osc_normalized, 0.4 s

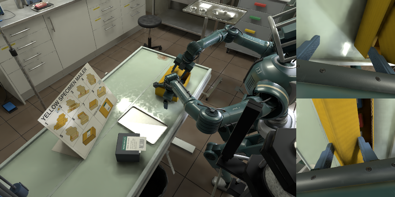R 521 113 147, 35 3 -94, -93 -7 -35, 55. L 486 259 71, 11 -27 -96, 7 -96 28, 110. Base. Camera 158 1011 909, 38 -59 -72, -84 -54 0

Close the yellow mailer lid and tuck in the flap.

[-0.004, 0.001, -0.010, 0.005, -0.010, -0.001, 0.02, 0.000, 0.000, 0.000, 0.000, 0.000, 0.000, -1.00, 0.000, 0.000, 0.000]
